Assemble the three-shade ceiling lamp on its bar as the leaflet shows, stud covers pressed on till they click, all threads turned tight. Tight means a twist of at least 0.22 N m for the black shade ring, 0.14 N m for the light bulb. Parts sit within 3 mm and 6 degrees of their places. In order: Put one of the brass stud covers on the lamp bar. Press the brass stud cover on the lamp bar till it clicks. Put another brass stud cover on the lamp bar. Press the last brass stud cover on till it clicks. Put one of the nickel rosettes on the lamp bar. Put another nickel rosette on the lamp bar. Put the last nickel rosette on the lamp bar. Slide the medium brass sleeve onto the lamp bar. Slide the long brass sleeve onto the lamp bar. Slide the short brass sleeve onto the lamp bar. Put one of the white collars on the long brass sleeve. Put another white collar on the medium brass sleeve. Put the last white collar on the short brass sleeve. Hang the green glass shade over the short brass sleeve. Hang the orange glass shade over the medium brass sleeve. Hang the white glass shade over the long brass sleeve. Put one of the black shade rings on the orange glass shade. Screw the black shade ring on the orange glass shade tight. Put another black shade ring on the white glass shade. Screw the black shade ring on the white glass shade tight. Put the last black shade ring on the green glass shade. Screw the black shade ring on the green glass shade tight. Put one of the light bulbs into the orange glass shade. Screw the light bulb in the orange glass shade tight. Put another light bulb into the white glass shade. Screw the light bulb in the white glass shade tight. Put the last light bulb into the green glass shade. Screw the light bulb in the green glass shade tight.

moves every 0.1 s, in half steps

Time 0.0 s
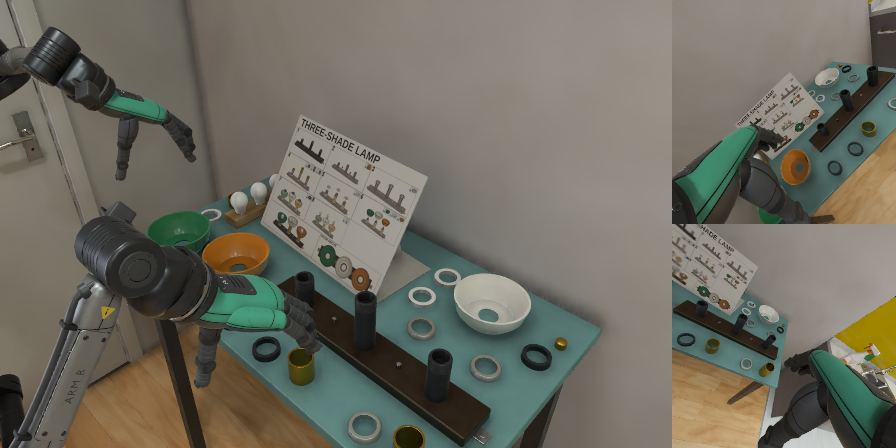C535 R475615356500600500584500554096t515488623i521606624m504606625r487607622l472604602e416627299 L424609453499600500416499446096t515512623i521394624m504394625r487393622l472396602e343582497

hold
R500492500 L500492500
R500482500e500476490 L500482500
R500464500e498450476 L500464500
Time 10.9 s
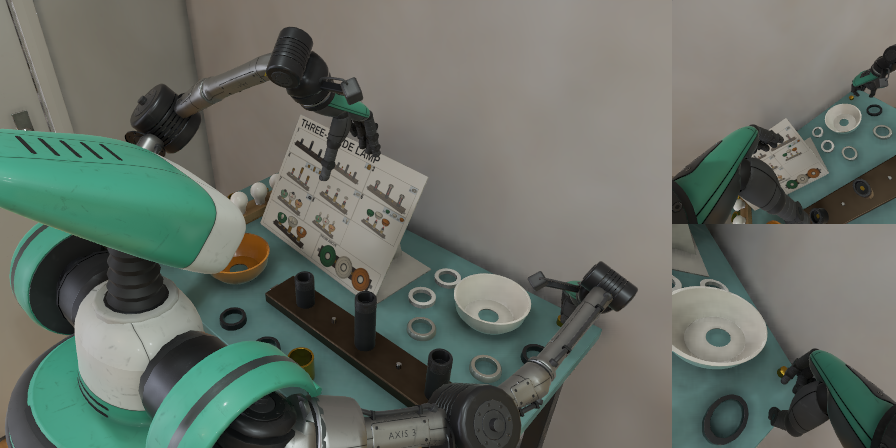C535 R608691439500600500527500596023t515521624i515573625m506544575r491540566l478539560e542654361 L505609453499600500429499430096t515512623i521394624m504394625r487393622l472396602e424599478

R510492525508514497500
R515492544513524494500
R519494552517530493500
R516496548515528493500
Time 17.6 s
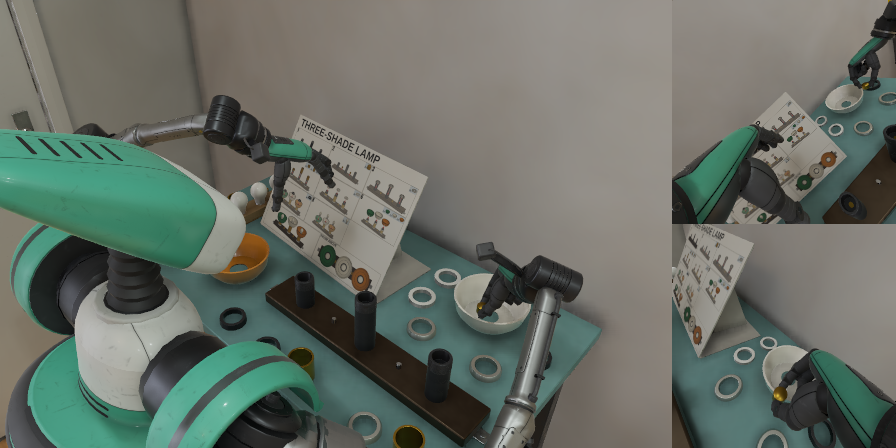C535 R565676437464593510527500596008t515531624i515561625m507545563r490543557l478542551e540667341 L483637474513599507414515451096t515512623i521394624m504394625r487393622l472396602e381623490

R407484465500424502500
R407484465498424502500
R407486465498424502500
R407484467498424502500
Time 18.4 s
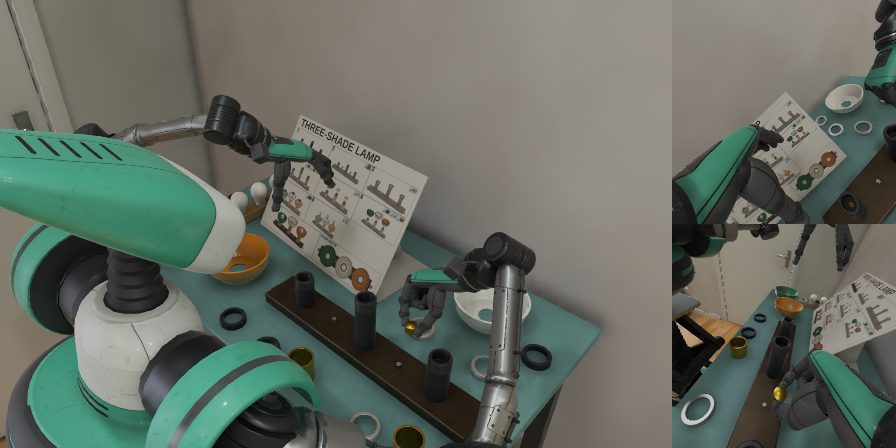C535 R530673422471592475436501577008t515531624i515561625m507545563r490543556l478542551e541664345 L483637474513599507414515451096t515512623i521394624m504394625r487393622l472396602e381622490

R474552490498480502500
R489558496t502509498i501492498r500501499
R498552498t502505499i501495499
R500538500t501504499i500496499m500500502r500499501l501499501
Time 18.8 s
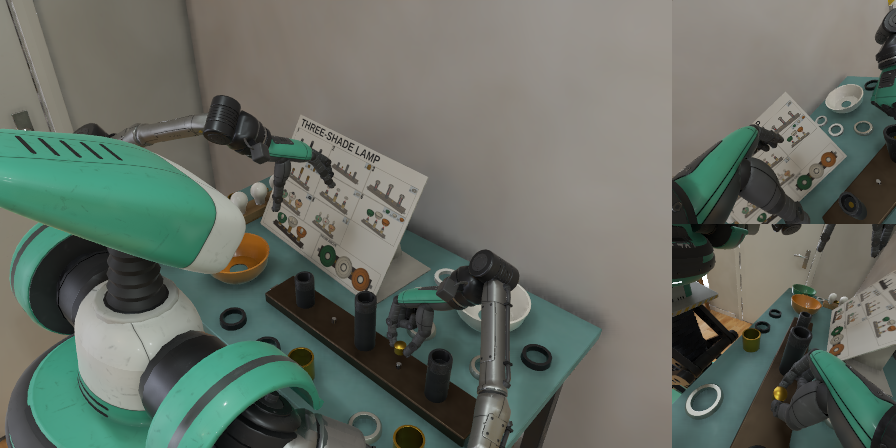C535 R527683421472592472430501571008t516531624i515562625m507545563r490543556l478542551e540667344 L483637474513599507414515451096t515512623i521394624m504394625r487393622l472396602e381622490

R500522500m500499503r500499502l501499502
Rr500499502
Rm500500502r500500502
hold
hold
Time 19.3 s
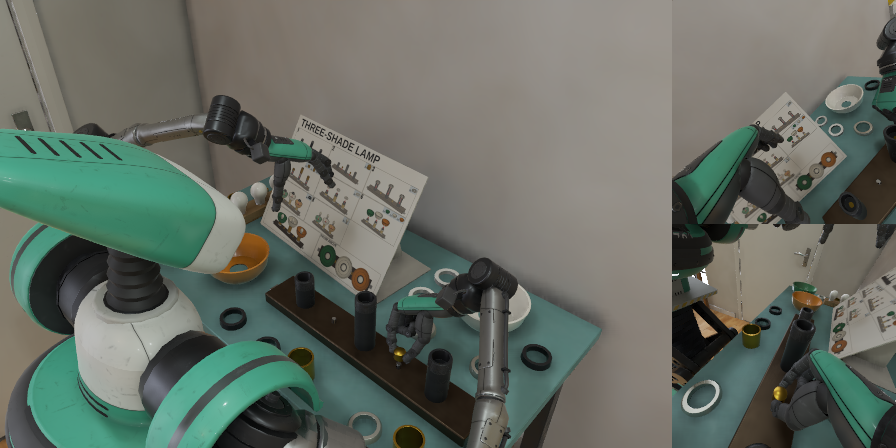C535 R527687421472592472430500571008t516530624i515562625m507544566r490542559l479541553e539668343 L483637474513599507414515451096t515512623i521394624m504394625r487393622l472396602e381622490

R500506498504500501500
R499512496508500501500
R499518496509502503500
R500520498509502503500
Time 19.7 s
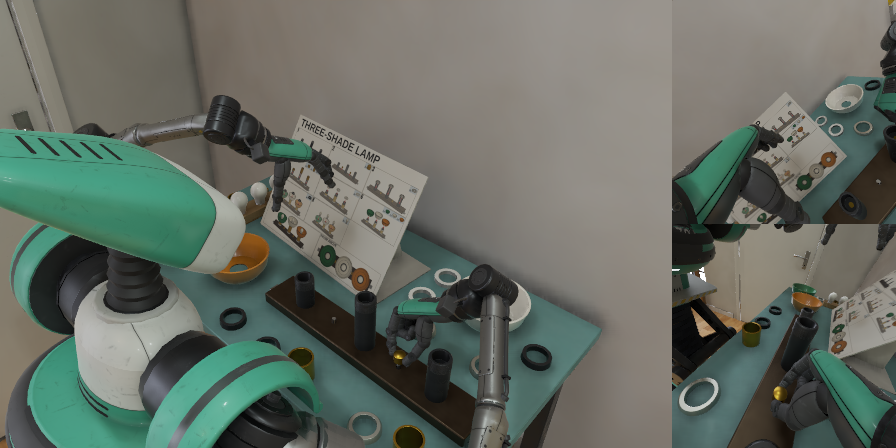C535 R527689421471593476430497571008t516530624i515562625m507544566r490542559l479541553e539669341 L483637474513599507414515451096t515512623i521394624m504394625r487393622l472396602e381622490

R500520498
R500518500
R500512500
R500508500
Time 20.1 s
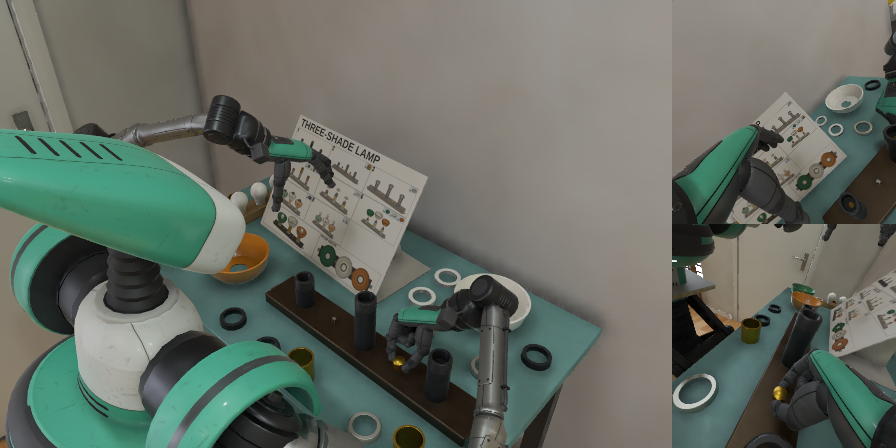C535 R527693421471593478430495572008t516530624i515562625m507544566r490542559l479541553e538671339 L483637474513599507414515451096t515512623i521394624m504394625r487393622l472396602e381622490

R500504498
hold
hold
hold
Rt500502499i500497499
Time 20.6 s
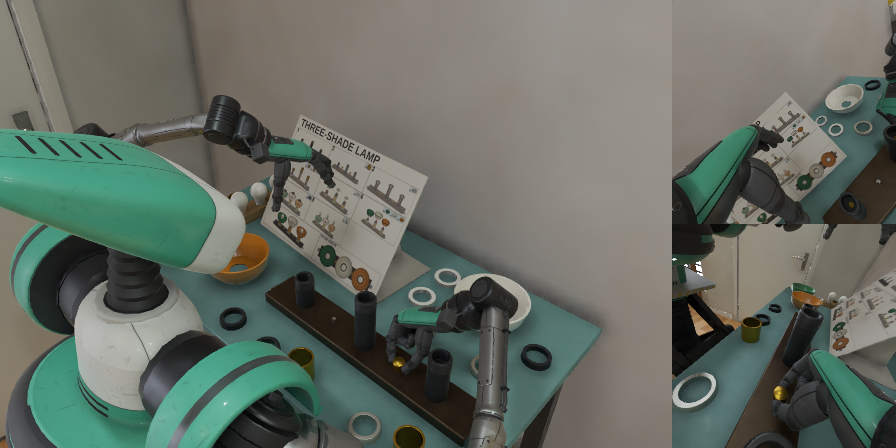C535 R527694421471593478430495572008t516530624i515562626m507544566r490542559l479541553e538671339 L483637474513599507414515451096t515512623i521394624m504394625r487393622l472396602e381622490

R500498500t501500500i500499500
R500496500t500499500i500501500
Rt500498500i500502500
R500492500t500498500i500502500
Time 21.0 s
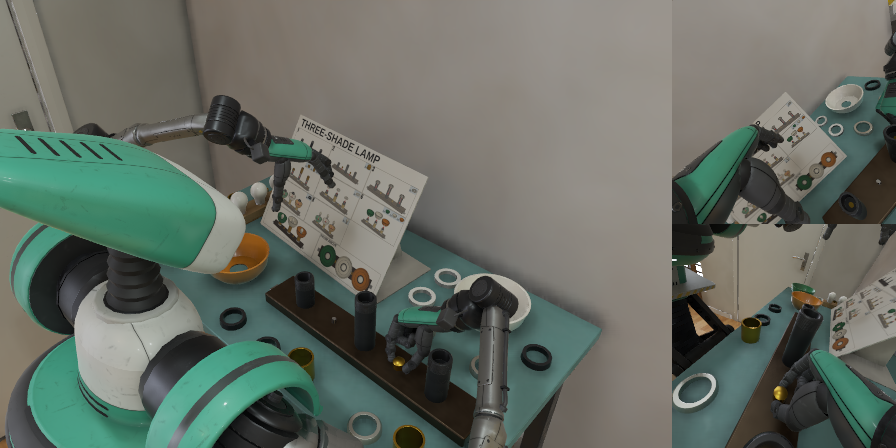C535 R527693421471593478430495572010t516529624i515564626m507545566r490542559l479541553e538671339 L483637474513599507414515451096t515512623i521394624m504394625r487393622l472396602e381622490

R500486500t500497500i500503500
R498480498503500495500t500497500
R497478496508500488500t500499500i500503500m500500502r500500502l500499502
R497482496515500481500t500499500m500499505r500499504l500498503
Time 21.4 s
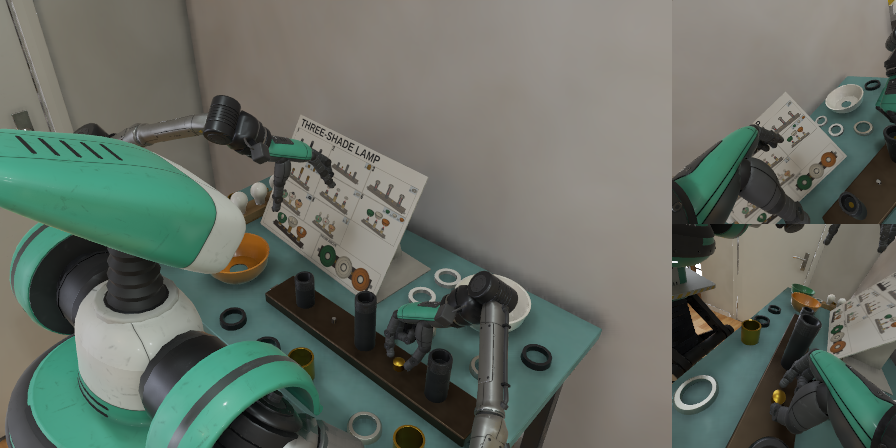C535 R527690421474595480430496572015t515526624i515567626m507545567r490542559l479541553e538670338 L483637474513599507414515451096t515512623i521394624m504394625r487393622l472396602e381622490

R495486497520500474500i500501500r500499504l501498503
R493488495522500472500m500499505r500498503l501499503
R493490493522500472500m500500502r500499503l500500502
R495492495518500477500m499500502l500500502
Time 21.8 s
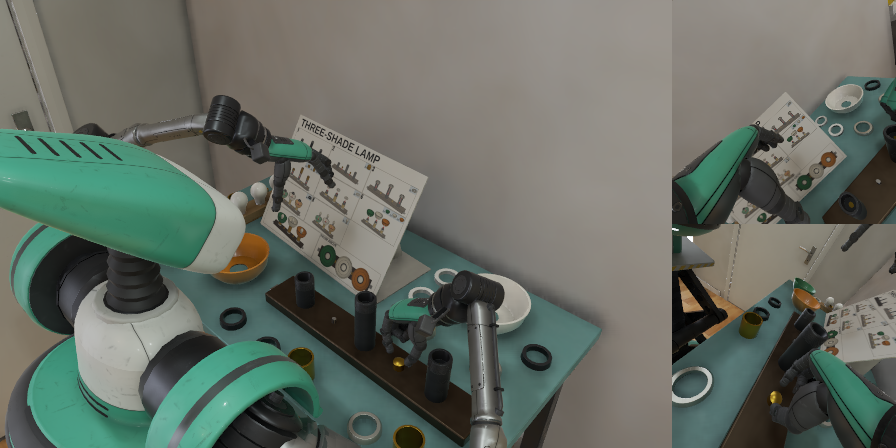C535 R527688420492600494430499571015t515526624i515568626m507543572r490540564l479539557e538668331 L483637474513599507414515451096t515512623i521394624m504394625r487393622l472396602e381622490

R497494496513500484500m499500502r500500502
R498498498507500491500l500500502
hold
R500500500
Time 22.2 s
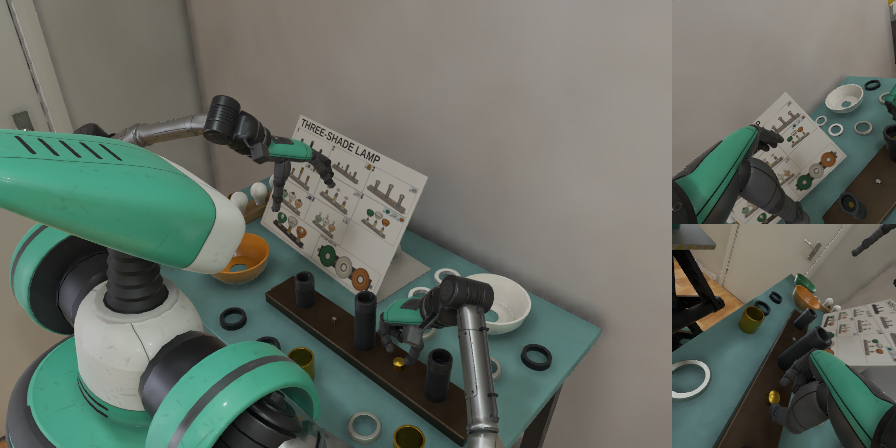C535 R526687420501600500430500571015t515526624i515568626m506543574r490540566l479539559e538668328 L483637474513599507414515451096t515512623i521394624m504394625r487393622l472396602e381622490

hold
hold
hold
Rt500504500i500494499
hold
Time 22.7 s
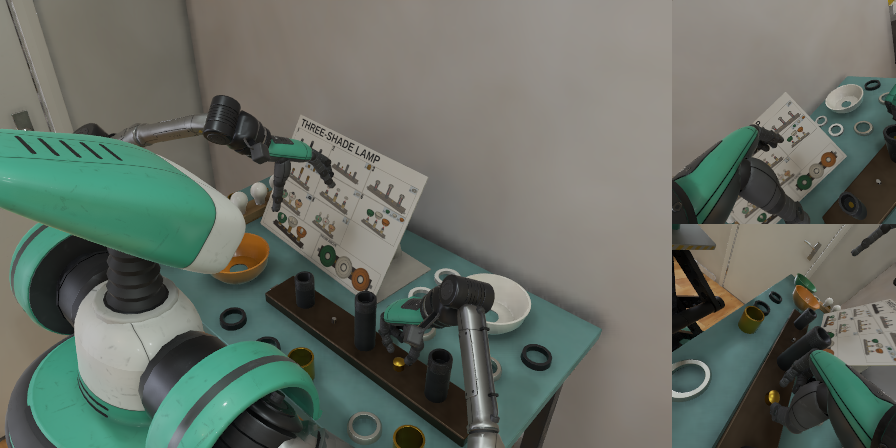C535 R527687420500600500430500571012t516528624i515566625m506543574r490540566l479539560e538668328 L483637474513599507414515451096t515512623i521394624m504394625r487393622l472396602e381622490

Ri500494500
Rt499504500i500496500
Ri500496500
Rt499503500i500495500
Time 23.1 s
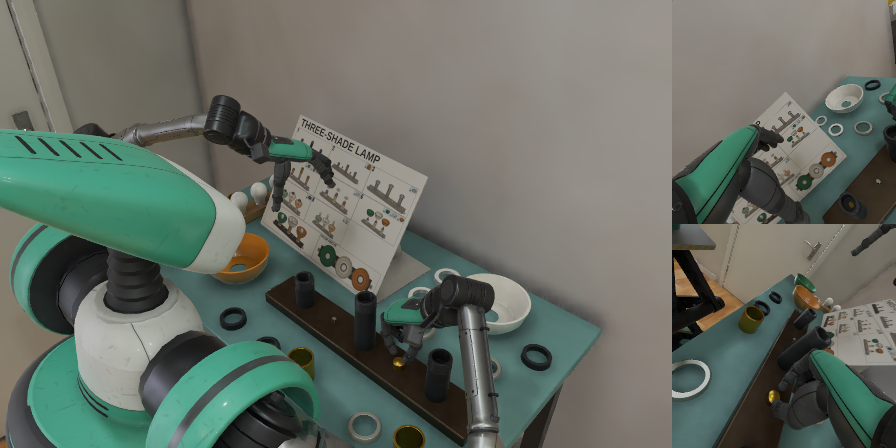C535 R527687420500600500430500571005t515532624i516560625m506543574r490540566l479539560e538668328 L483637474513599507414515451096t515512623i521394624m504394625r487393622l472396602e381622490

Rt500504500i500496500
Rt500504500i500495500
Rt500504500i500495500
Rt500504500i500495500
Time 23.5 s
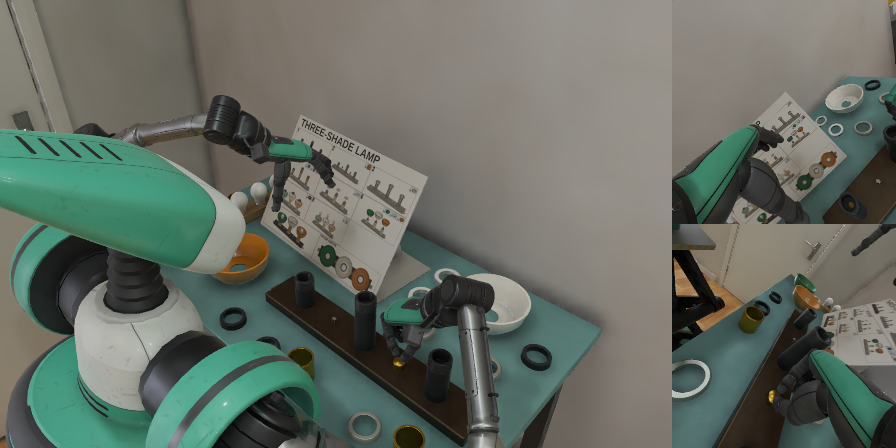C535 R527687420500600500430500571000t515536624i516555626m506543574r490540566l479539560e538668328 L483637474513599507414515451096t515512623i521394624m504394625r487393622l472396602e381622490

Rt500504500i501495500
Rt500504500
R500502500t500504500
R500504500t500502500i500498500
